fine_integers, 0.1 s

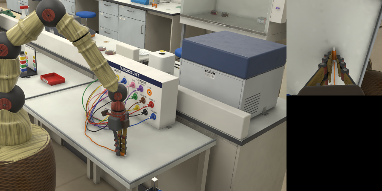R 387 -301 20, 2 -5 -100, -97 -23 -1, 12. Base. Camera -499 -1369 889, 63 67 -39, 74 -67 4
38680,-30102,2022,24430,-19288,768,1214,0,0,0

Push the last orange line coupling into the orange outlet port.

38807,-29865,3233,24460,-19134,688,8,-2,19,1
